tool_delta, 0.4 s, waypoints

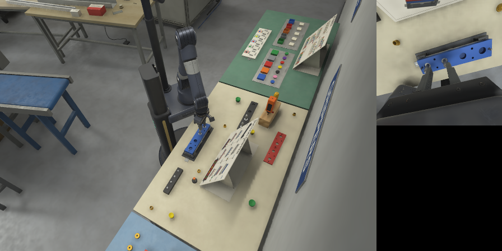R -20 1225 888, -1 100 0, -49 0 -87, 36. Base. Camera 1356, -7 81 59, 100 9 0

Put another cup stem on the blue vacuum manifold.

R598376486501500500502 B500500500
